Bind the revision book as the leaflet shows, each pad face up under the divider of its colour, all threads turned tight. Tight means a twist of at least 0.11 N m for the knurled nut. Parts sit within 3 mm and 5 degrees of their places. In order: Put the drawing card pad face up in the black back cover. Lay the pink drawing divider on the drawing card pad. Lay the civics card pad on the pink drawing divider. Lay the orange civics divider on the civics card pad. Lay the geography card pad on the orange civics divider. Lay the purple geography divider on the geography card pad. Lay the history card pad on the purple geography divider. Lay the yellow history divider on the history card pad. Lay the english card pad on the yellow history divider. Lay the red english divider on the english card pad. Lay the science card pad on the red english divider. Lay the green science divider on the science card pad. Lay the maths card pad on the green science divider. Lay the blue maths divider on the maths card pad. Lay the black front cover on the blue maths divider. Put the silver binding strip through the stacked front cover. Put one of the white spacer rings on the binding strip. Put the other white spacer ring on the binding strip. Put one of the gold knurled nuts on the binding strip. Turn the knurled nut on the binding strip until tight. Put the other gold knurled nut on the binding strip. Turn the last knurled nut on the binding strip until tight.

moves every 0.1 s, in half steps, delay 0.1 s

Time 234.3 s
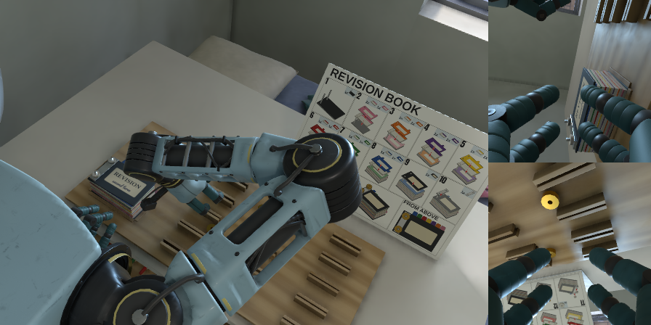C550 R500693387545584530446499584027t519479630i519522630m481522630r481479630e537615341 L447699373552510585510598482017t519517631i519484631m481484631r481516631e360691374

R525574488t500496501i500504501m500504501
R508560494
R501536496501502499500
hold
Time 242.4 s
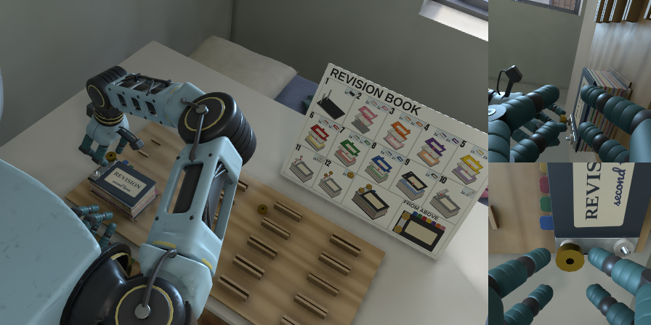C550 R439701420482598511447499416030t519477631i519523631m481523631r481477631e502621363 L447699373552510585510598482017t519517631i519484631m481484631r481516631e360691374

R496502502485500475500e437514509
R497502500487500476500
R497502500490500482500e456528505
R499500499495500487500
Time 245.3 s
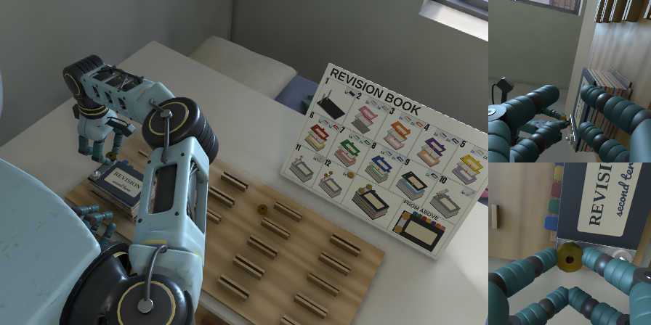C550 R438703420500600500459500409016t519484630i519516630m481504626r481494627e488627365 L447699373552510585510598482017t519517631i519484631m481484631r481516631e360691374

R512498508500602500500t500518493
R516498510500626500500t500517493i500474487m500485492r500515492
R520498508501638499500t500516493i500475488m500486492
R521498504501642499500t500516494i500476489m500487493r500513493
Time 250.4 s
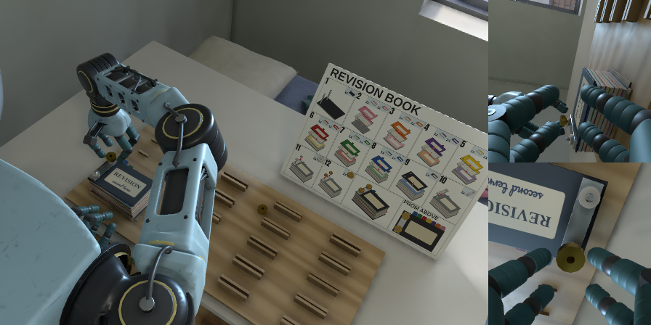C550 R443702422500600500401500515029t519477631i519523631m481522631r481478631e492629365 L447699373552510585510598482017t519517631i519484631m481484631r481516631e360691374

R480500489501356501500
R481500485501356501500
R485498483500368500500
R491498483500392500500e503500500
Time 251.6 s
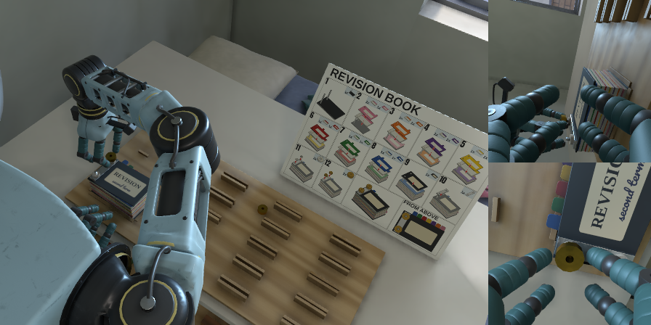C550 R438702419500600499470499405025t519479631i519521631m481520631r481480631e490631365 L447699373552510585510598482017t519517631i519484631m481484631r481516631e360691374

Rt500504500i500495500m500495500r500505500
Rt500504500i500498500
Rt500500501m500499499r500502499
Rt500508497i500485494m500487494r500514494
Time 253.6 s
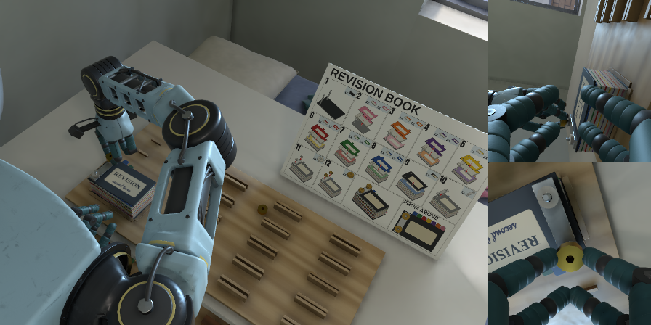C550 R447703420500600500449500586016t519484630i519517631m481506628r481495628e495627365 L447699373552510585510598482017t519517631i519484631m481484631r481516631e360691374

R504498473500644500500m500491495r500509495e510480498
R499498475499644501500t500511496i500480492m500491496r500509496e504480498
R494498475499644501500t500510496i500481492m500492496r500508496e500478497
R491498478499642501500e497480497
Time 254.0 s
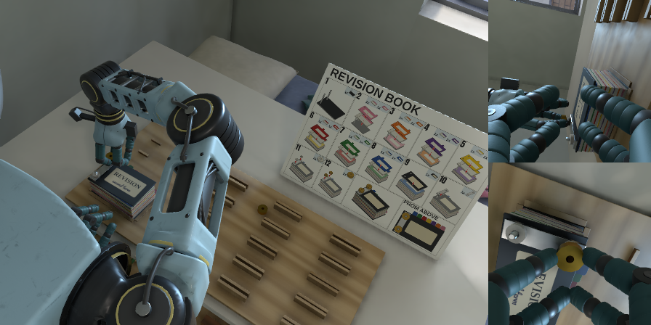C550 R447703416500600500533500595017t518484630i519517631m481506628r481494628e497623364 L447699373552510585510598482017t519517631i519484631m481484631r481516631e360691374

R490498482500622500500r500507496e492486500
R490498488500594500500m500493496e490486499
R494498492500556500500
hold
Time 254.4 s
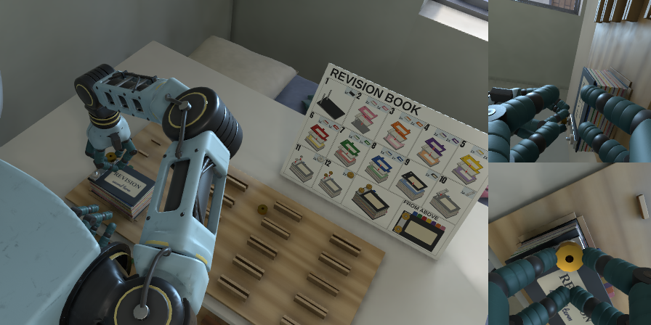C550 R445703414500600500586500552017t518484631i519516631m481506628r481494628e496620364 L447699373552510585510598482017t519517631i519484631m481484631r481516631e360691374

Rt500511496i500480492m500491496r500509496
hold
Rt500512495i500480491r500510495
Rt500509497i500485494m500493497r500507497
Rt500503499i500495498m500498499r500502499
Rt500499500i500501500m500501500r500499500
Rt500497500i500503500m500503500r500497500
Rt500495500i500505500m500505500r500495500
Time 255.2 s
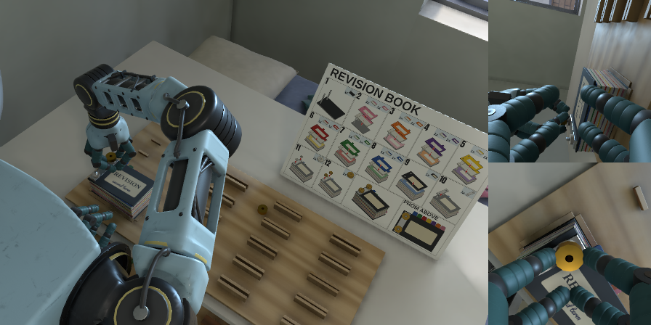C550 R445703413500600500589500546020t518482631i519518631m481507628r481493628e496619364 L447699373552510585510598482017t519517631i519484631m481484631r481516631e360691374

Rt500494500i500506500m500511502r500489502
Rt500497500i500504500m500512502r500488502
Ri500501500m500510502r500490502
R501498499500496500500m500506502r500493502
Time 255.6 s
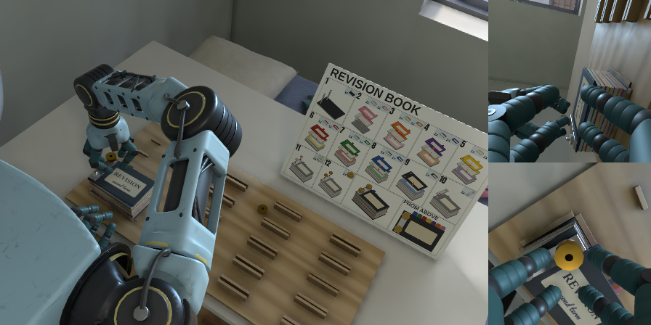C550 R445703413500600500589500546030t518477631i519523631m481517630r481483630e496619364 L447699373552510585510598482017t519517631i519484631m481484631r481516631e360691374

R503498500500478500500m500504501r500496501
R507498501500454500500
R509500505500420500500
R513500510500394500500e508514500
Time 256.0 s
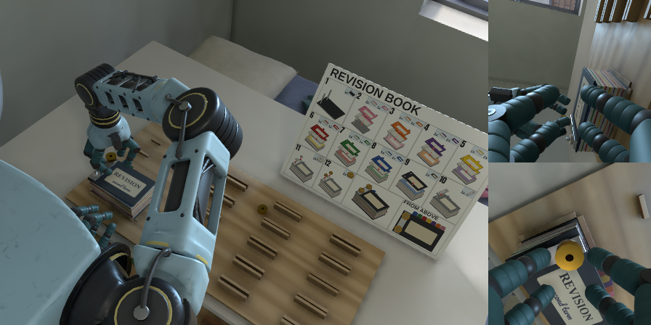C550 R445702414500600500580500561029t518477631i519523631m481522631r481478631e496620364 L447699373552510585510598482017t519517631i519484631m481484631r481516631e360691374

R512500514500376500500
R509498517501370501500
R505498518501368501500
R502500518500368500500e493522502
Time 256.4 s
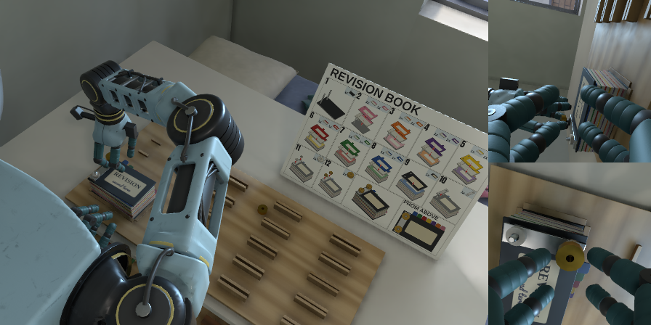C550 R447703416500600500519500598029t518477631i519522631m481522631r481478631e498623364 L447699373552510585510598482017t519517631i519484631m481484631r481516631e360691374

R498500517500368500500e482516505
R492498517500368500500
R489498514501368501500
R486498512501368501500
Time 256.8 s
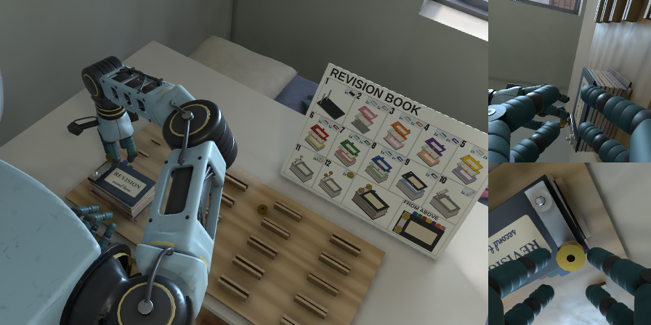C550 R446702420500600499443500582029t518477631i519522631m481522631r481478631e496626364 L447699373552510585510598482017t519517631i519484631m481484631r481516631e360691374

R483500509503368500500e477512503
R482500505501368499500e476508502
R480498501501368499500e479506502
R480498498500370500500e483508500
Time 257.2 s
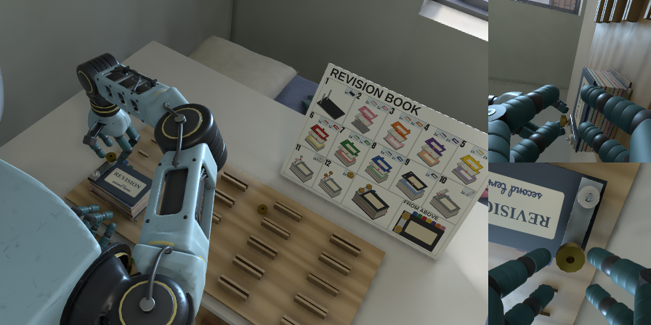C550 R443703422500600500401500517029t518477631i519522631m481522631r481478631e492629365 L447699373552510585510598482017t519517631i519484631m481484631r481516631e360691374

R480500495501370501500
R481500491501370501500
R486498486500368500500
R487498482500372500500e499504501
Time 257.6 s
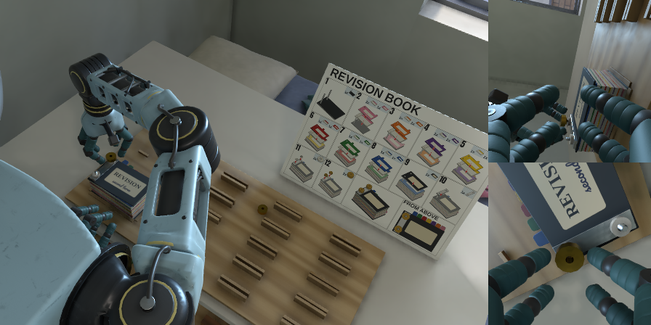C550 R440703421500600500419500442029t518477631i519522631m481522631r481478631e490631365 L447699373552510585510598482017t519517631i519484631m481484631r481516631e360691374

R491498483500390500500e503500500
R494500486501416501500e504498501
R498498490501450501500
R500498494500476500500
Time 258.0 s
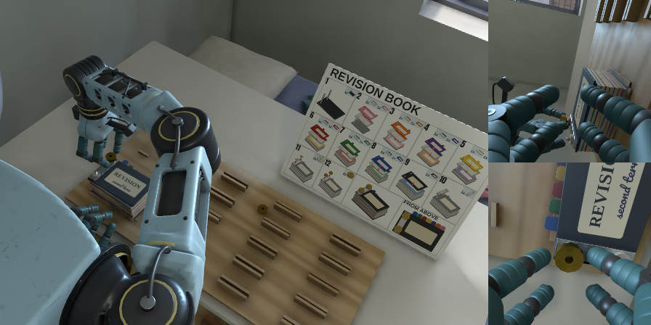C550 R438703419500600500468500405029t518477631i519522631m481522631r481478631e490631365 L447699373552510585510598482017t519517631i519484631m481484631r481516631e360691374

hold
hold
hold
Rt500504500i500495500m500496500r500505500
hold
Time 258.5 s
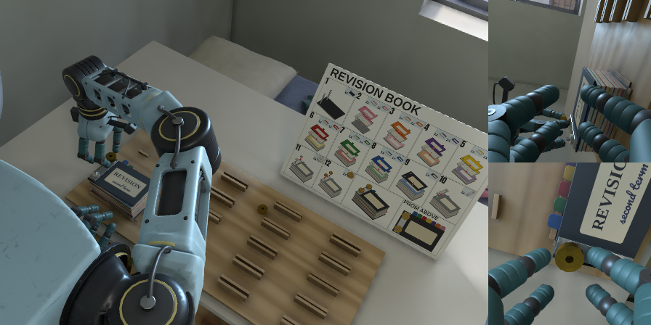C550 R438702419500600499474499403029t518477631i519522631m481522631r481478631e490631365 L447699373552510585510598482017t519517631i519484631m481484631r481516631e360691374

Rt500504500i500495500m500496500
Rt500504500i500495500m500496500r500505500
Rt500504500i500499500m500496500
Rt500499500m500496500
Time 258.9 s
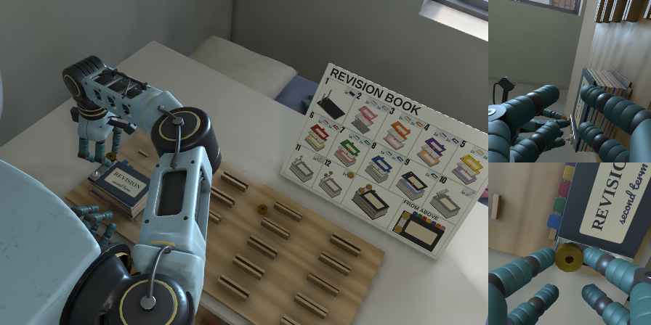C550 R438702419500600499474499403020t518481631i519518631m481518631r481483631e490631365 L447699373552510585510598482017t519517631i519484631m481484631r481516631e360691374

Rt500508497i500485494m500489496r500512495
Rt500516493i500472487m500477489r500523488
R501500499501504501500t500521490i500467481m500473484r500528483
R501498501500522500500i500469484m500481489r500519489
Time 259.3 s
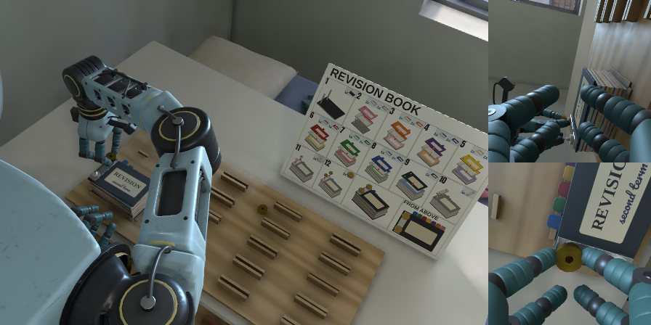C550 R438703419500600499474499403017t518483630i519516631m481508628r481494627e490631365 L447699373552510585510598482017t519517631i519484631m481484631r481516631e360691374

R503498506500546500500t500519492i500470484m500483490r500517491
R506498508500580500500t500518493i500471485m500484491r500516491
R512498511501608499500e493494502
R514498511501624499500t500517493i500472486m500485492r500515492e497492500
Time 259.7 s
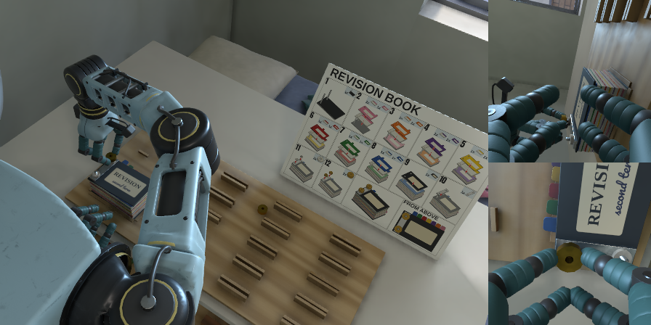C550 R439703420500600499452499412016t518484630i519516631m481506627r481496627e490632365 L447699373552510585510598482017t519517631i519484631m481484631r481516631e360691374

R519498509501630499500e499490501
R520498505500632500500i500473487m500486493r500513493e508494500
R523498502500632500500t500516494i500474488e511494500
R521498498500632500500t500515494m500487493r500512493e513492498
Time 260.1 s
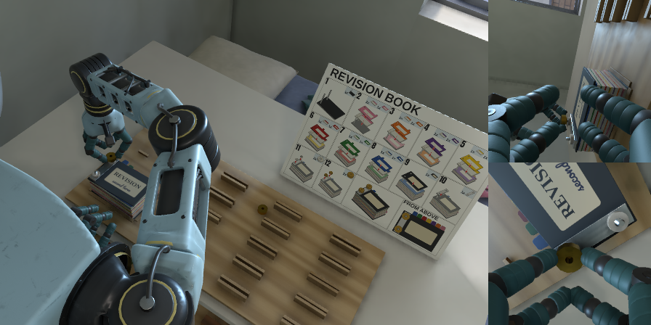C550 R441703422500600500405500470016t518484630i519516631m481506627r481496627e490630365 L447699373552510585510598482017t519517631i519484631m481484631r481516631e360691374

R522498494500632500500i500475488r500512494e517490500
R521498490500632500500t501514495m500488494r500511495e521490498
R519498485500630500500i500476489e521486498
R517498483500630500500t501513495m500489494r500510494e518482498
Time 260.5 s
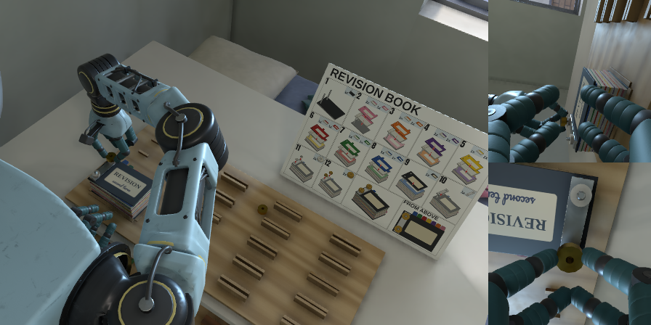C550 R445703421500600500412500547016t518484630i519516631m481506627r481495627e493629365 L447699373552510585510598482017t519517631i519484631m481484631r481516631e360691374

R514498480500630500500t500513495i500477490m500490495r500510495
R511498477500632500500r500509495
R506500476500632500500t500512495i500478490m500491495
R501500476500632500500t500512496m500491496r500508496e506478497
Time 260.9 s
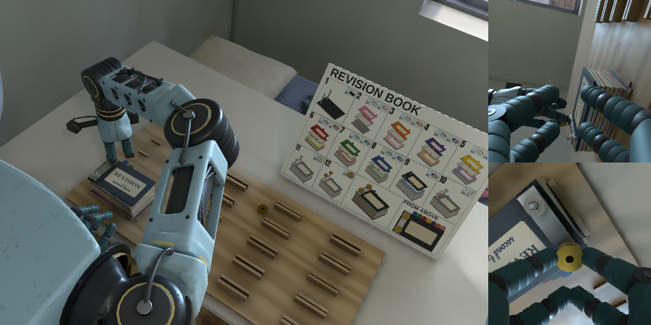C550 R447703419500600500471500596016t519484630i519517631m481507627r481495627e497625364 L447699373552510585510598482017t519517631i519484631m481484631r481516631e360691374

R498498476499632501500
R494498478499632501500
R490500479499628501500
R490500482500610500500t500512496i500479491m500492496r500507496e489484500
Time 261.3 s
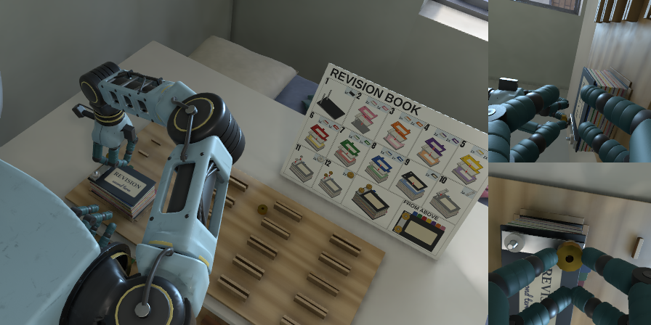C550 R447703415500600500548500588016t519484631i519516631m481507628r481495627e498622364 L447699373552510585510598482017t519517631i519484631m481484631r481516631e360691374

R491498486500584500500e489484500
R494498492499550499500t500511496i500480492r500507497
hold
hold
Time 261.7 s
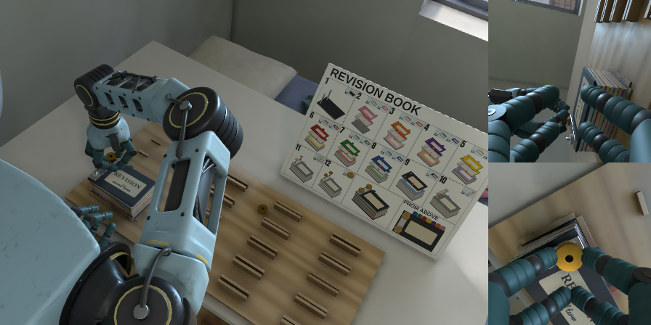C550 R445703414500600500587500549017t519484631i519516631m481507628r481495627e496619364 L447699373552510585510598482017t519517631i519484631m481484631r481516631e360691374

hold
R501500496501500501500i500481492m500493497r500506497
hold
Rt500511496
